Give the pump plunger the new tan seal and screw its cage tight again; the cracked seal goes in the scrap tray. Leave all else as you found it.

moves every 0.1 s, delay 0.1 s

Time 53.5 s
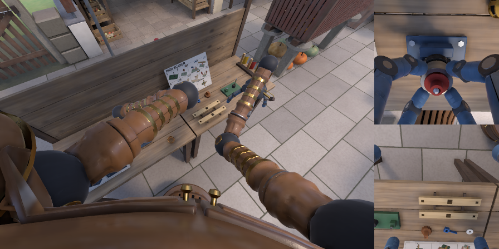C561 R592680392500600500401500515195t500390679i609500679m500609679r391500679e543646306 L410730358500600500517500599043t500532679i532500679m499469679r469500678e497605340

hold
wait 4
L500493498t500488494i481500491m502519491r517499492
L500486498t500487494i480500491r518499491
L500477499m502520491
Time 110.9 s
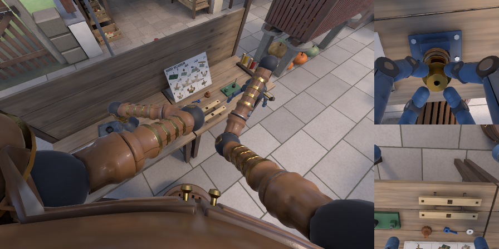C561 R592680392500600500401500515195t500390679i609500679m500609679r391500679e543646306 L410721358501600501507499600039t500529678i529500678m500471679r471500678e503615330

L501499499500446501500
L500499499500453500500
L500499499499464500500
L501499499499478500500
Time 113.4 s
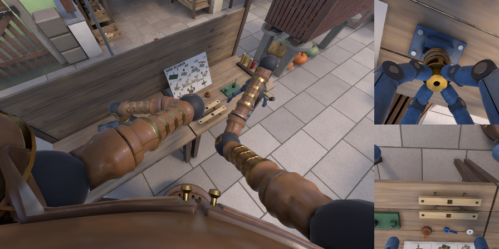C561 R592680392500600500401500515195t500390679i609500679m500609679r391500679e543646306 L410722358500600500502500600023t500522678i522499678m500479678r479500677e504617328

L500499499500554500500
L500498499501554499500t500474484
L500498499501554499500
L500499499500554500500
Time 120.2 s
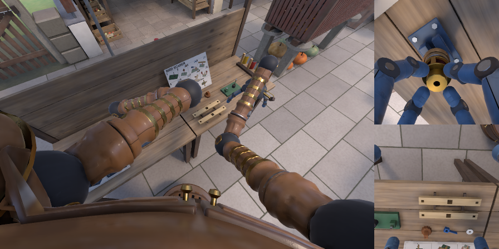C561 R592680392500600500401500515195t500390679i609500679m500609679r391500679e543646306 L410722358500600500428500570033t500525679i526500679m500473679r474500679e500603340

L500500499500504500500t500495500i495500500m500504500r505500500
L501499498500507500500t500499500i495500500m500504500r505500500
L501499498500512500500i497500500m500504501r500500499
L500500498500525500500i500500499m500505500r500500499
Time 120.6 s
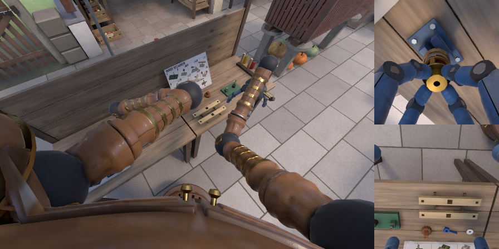C561 R592680392500600500401500515195t500390679i609500679m500609679r391500679e543646306 L410722358500600500437500578028t500524680i523500680m500477679r477501680e501605338

L500500499500539500500t500494497i491501496m500506497r509499496
L500500499500548500500t500483491i477501487m500520487r525499487
L500500499501553500500t500474485i464501477m501533477r537499477
L500499499501554499500t500472482i461501472m500537473r539500472
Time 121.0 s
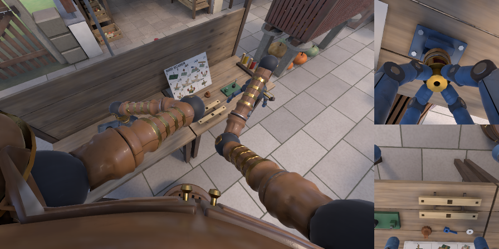C561 R592680392500600500401500515195t500390679i609500679m500609679r391500679e543646306 L410722358500600500502500600024t500522679i522499679m500479678r479500678e504618328

L500499499500554499500t500473483r539500473
L500499498500554500500r538501473
L500499498501554500500e492539465
L500499498501554499500
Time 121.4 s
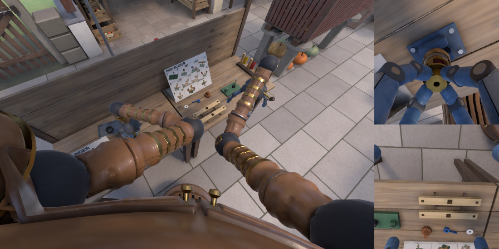C561 R592680392500600500401500515195t500390679i609500679m500609679r391500679e543646306 L410722358500600500576501565023t500521678i521499679m500479678r479500678e502634313

L500499498500554499500
L500499499500554500500
L501498498500554500500
L501498498500554499500
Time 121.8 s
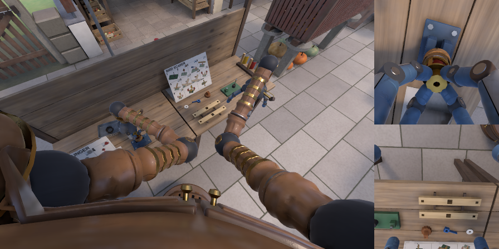C561 R592680392500600500401500515195t500390679i609500679m500609679r391500679e543646306 L410722358499600500599501487023t500521678i521499679m500479678r479500678e495650297

L500499498500554499500
L500499498500554499500
L500498498500554499500
L500498498500554499500
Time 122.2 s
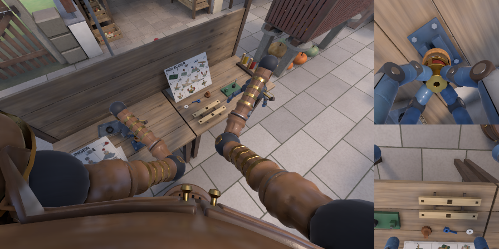C561 R592680392500600500401500515195t500390679i609500679m500609679r391500679e543646306 L410722358499600499557500418023t500521678i521499678m500479678r479500678e480663281

L500499498500554499500
L500499498500554499500
L501498498500554499500
L500498498500554499500
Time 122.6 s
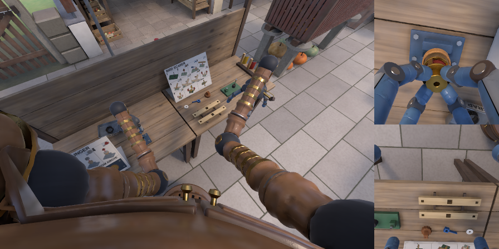C561 R592680392500600500401500515195t500390679i609500679m500609679r391500679e544646307 L410722358499600499477499403023t500521678i521499678m500479678r479500678e460671269

L500498498501553499500
L500498498501551499500
L500498498500550499500
L500498498500549500500
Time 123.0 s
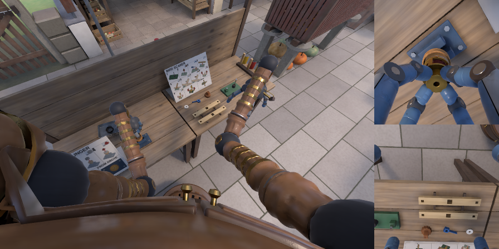C561 R592680392500600500401500515195t500390679i609500679m500609679r391500679e544646307 L410722359500600500414500449023t500521678i521499678m500479678r479500678e449673264

L500498498500547500500
L501498498500542500500i462503473m500537472
L500498498501534500500
L500498498501522500500
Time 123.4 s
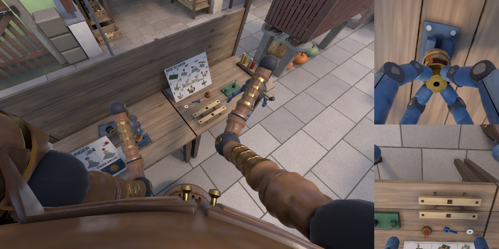C561 R592680392500600500401500515195t500390679i609500679m500609679r391500679e544646307 L410722358500600500401500511023t500521678i521499678m500479678r479500678e449673263

L500498498500510500500
hold
hold
L500498498500498500500t500480488i470502481m500529480r530502481
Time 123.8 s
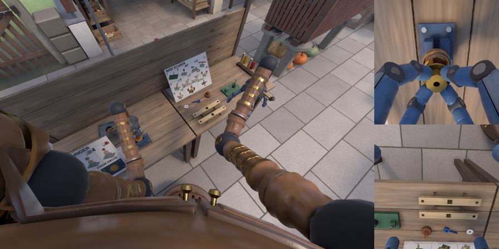C561 R592680392500600500401500515195t500390679i609500679m500609679r391500679e543646307 L410722358500600500402500520023t500521678i521499678m500479678r479500678e448673263

L500498498500496500500t500493497i489501495m500511495r511501495e491500499
L500498498500493500500t500501500i501500500m500499500r499500500e491500499
L500498498500489500500t500501500r499500500
L500499498500474500500t500501499i501500499m500499499r499500499
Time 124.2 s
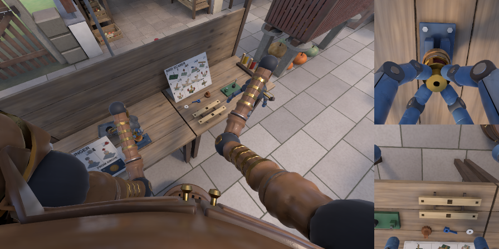C561 R592680392500600500401500515195t500390679i609500679m500609679r391500679e543646307 L410722358500600500400500510027t500523679i523500679m501477679r477499679e447673263

L501499498500459500500t500502499i501500499m499499499r499501499e498500501
L501499498500453500500t500506499i506500499m499496499r495501499
L501499498500452500500t500506500i506500500m498495500r494501500e500500502
L501500499500451500500t500504501m499495500r495501500
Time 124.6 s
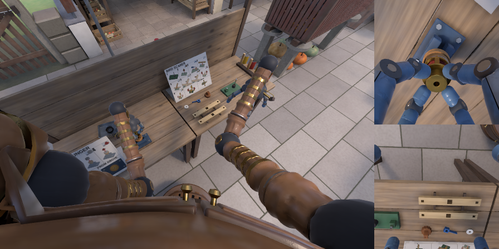C561 R592680392500600500401500515195t500390679i609500679m500609679r391500679e543646307 L410722358500600500417500445036t500528678i528500678m500473678r472500678e450673264

L501500499500450500500t500501501i502500501m500498501r498501501
L500499498500449500500
L501499498500448501500r501500500e528495514
L502499498500447501500
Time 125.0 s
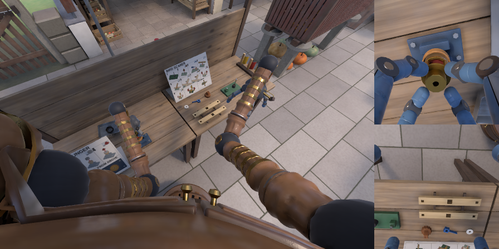C561 R592680392500600500401500515195t500390679i609500679m500609679r391500679e544646307 L410722358500600500481500402040t500530679i530500679m500471679r470500679e459671268

L502499499500447500500
L501499499500447501500
L500499499500447501500
L500499499500447501500
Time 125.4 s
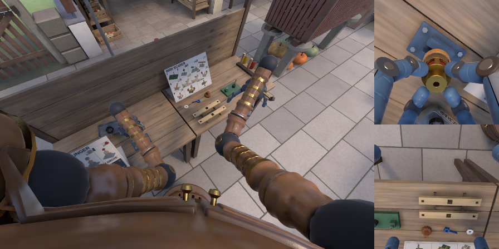C561 R592680392500600500401500515195t500390679i609500679m500609679r391500679e543646307 L410722358501600500559500419039t500530679i530500679m500471679r471500679e478664281

L500499498499447501500
L501499499499447501500
L501499499500447501500
L501499499500454501500
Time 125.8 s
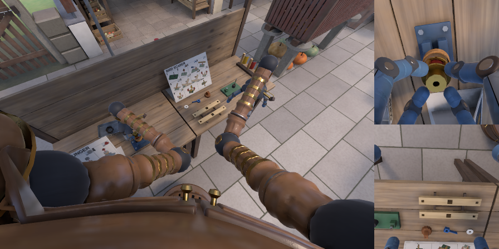C561 R592680392500600500401500515195t500390679i609500679m500609679r391500679e543646307 L410722358501600500599499489039t500530679i530500679m500471679r471500679e493651297

L500499498499464501500
L500499498499478501500
L500499499500492501500
hold
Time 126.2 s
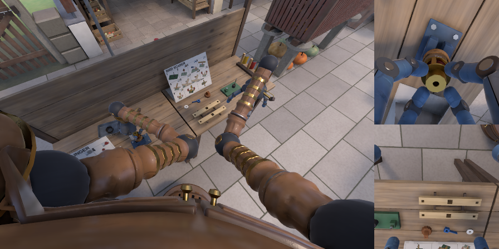C561 R592680392500600500401500515195t500390679i609500679m500609679r391500679e543646306 L410722358500600500597500525039t500530679i530500679m500471679r471500679e498644303

L500500498
L500500498500500500500
hold
Lt500496500i496500500m500504500r503500500
L500499500500502500500t500495500i494500500m500505500r505500500
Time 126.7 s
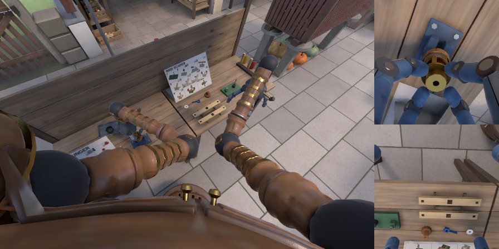C561 R592680392500600500401500515195t500390679i609500679m500609679r391500679e543646307 L410722358500600500597500525039t500529679i530500679m500471679r471500679e498644303

L500499500500503500500t500495500m500506500r505500500
L500500499500503500500t500495500i494500500m500506500r505500500
L500500499500504500500t500495500i494500500m500506500r505500500
L500500499500507500500t500499499i498500499m500503499r502500499
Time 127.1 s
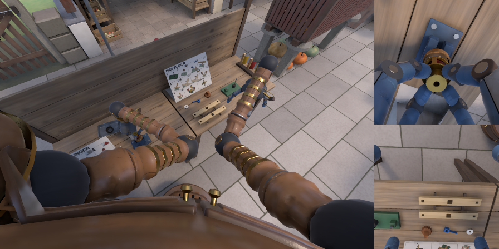C561 R592680392500600500401500515195t500390679i609500679m500609679r391500679e543646307 L410722358500600500598500521028t500524679i524500680m500476680r476500679e497645303

L500500499500514500500t500489494i483500490m500518490r517500491
L500500499500528500500t500479487i469501479m500531479r530499480
L501500499500540500500t500473482i462501472m501539471r537499473
L500499499501546499500t500474483i463502474m502538473r536498474
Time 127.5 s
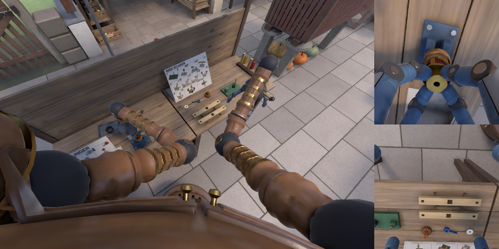C561 R592680392500600500401500515195t500390679i609500679m500609679r391500679e543646306 L410722358499600499599500488023t500521678i521498678m498478679r478501678e493652294

L500498499501548499500t500475484i464503475m503537473
L500498498500549500500m504537474r536497475
L500498499500549500500i465504475
L500498499500548499500
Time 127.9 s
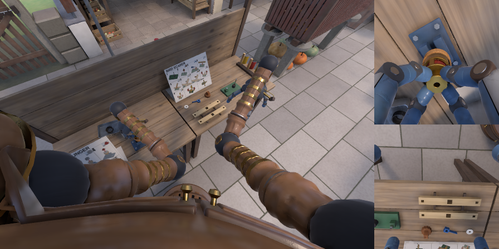C561 R592680392500600500401500515195t500390679i609500679m500609679r391500679e543646307 L410723358499600500565500424023t500521678i521498678m498479678r478502678e479664280

L500498499500548499500
L500498499500549499500
L500498499500549499500i465504475m505537473r536496475
L500498498501549499500
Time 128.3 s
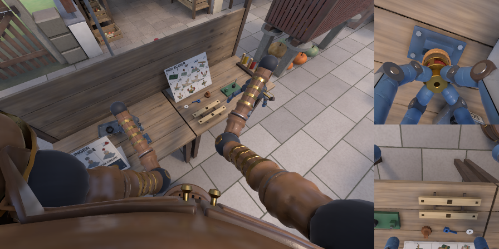C561 R592680392500600500401500515195t500390679i609500679m500609679r391500679e543646307 L410723359499600499495499400023t500521678i521499678m498479678r478502678e461671269

L500498499501549499500
L500498499500548499500
L500498499500547499500
L500498499500544499500i464505475r535495475
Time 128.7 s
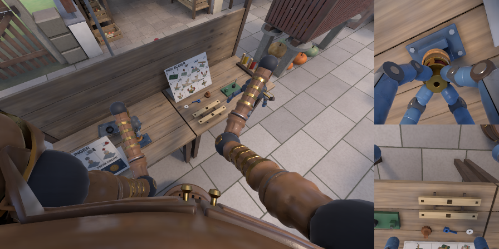C561 R592680392500600500401500515195t500390679i609500679m500609679r391500679e544646307 L410723359500600500428499430023t500521678i521499678m499479678r479501678e450673264

L500498499501539500500
L501498499501533500500
L501498499500528500500
L500498499500524500500
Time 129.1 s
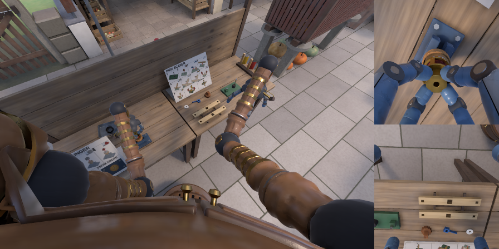C561 R592680392500600500401500515195t500390679i609500679m500609679r391500679e544646307 L410723359500600500402500480023t500521678i522499678m500479678r479501677e447673264

L500498498501520500500e493500498
L501498498501517500500
L501498499501516500500
L500498499500514500500m505537474
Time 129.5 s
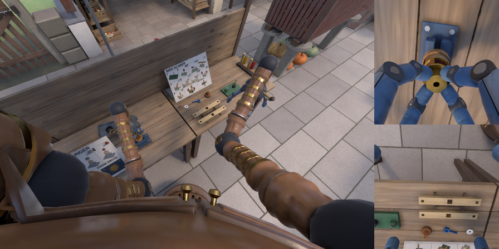C561 R592680392500600500401500515195t500390679i609500679m500609679r391500679e544646307 L410723358500600500401500511023t500521678i521499678m499479678r479501677e447673263

L501498499500511500500
hold
hold
L500498499501501500500i464507474m507537473r535494475
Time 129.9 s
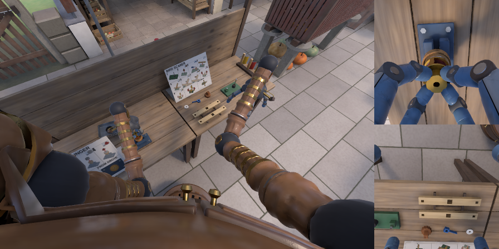C561 R592680392500600500401500515195t500390679i609500679m500609679r391500679e544646307 L410723359500600500403500523023t500521678i521498678m499479678r479501677e447673263

L500498499501506500500
L501498499500510500500
L501498499500512500500
L501498499500514500500i464508475r535493476
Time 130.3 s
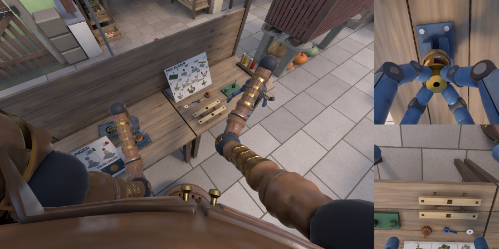C561 R592680392500600500401500515195t500390679i609500679m500609679r391500679e544646307 L410723359500600500405500532023t500521678i521498678m498479678r479502677e446673263

L501498499501513500500
L501498499501512500500
L501498499500508500500t499475484i465510475m510537473r535491475
hold
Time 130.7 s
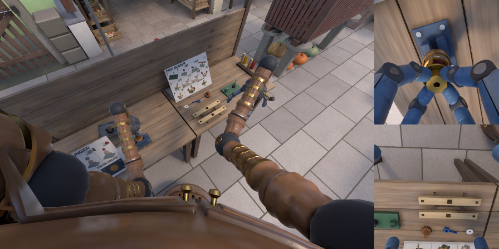C561 R592680392500600500401500515195t500390679i609500679m500609679r391500679e544646307 L410723358500600500412500548023t500521678i520497678m496479678r479503678e447673263

Lt499475484i465512475m512537473r535489475
hold
Lt499481489i471505482m505530481r528496483
L501498499501500500500t500493497i490504495m504511495r510497495
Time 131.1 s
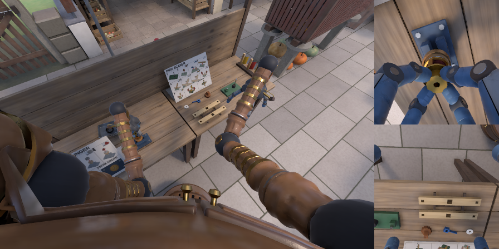C561 R592680392500600500401500515195t500390679i609500679m500609679r391500679e544646307 L410723358500600500413500549023t500521678i521497678m496479678r479503678e447673263

L501498499500499500500t500501500i501500500m500499500r499500500
L501498499500499500500t500501500
L501498499t500501499i501500499m500499499r499499499
L501497499t500501499i501501499m500498499r498499499
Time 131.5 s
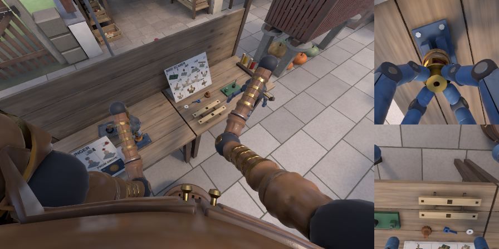C561 R592680392500600500401500515195t500390679i609500679m500609679r391500679e544646307 L410723359500600500412500547028t500524678i524496679m496476679r477503678e447673263

L500496499t500505499i505501499m501494499r494499500
L500493498t500513500i513503500m502488500r488498501
L501488498t500517501i518503500m503484501r484498501
L501479498t500515501i517502501m503484501r484498501
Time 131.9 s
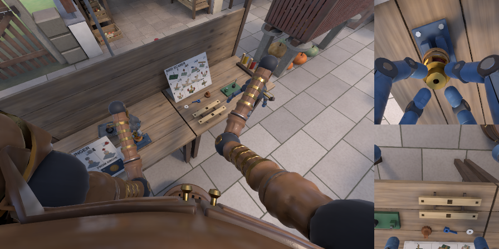C561 R592680392500600500401500515195t500390679i609500679m500609679r391500679e544646307 L410720359500600500412500547051t500536678i535499678m498466678r466501678e445673263

L500472498i510501501
L501479497
L501490496
L501495497
